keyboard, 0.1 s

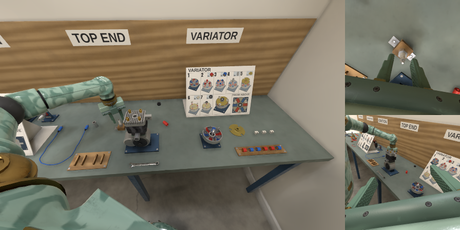R 332 210 73, -77 12 63, 56 -36 75, 110. L -300 486 463, 0 100 0, 83 0 55, 34. Base. Camera 562, 0 70 71, 100 0 0

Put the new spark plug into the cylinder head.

L> f9
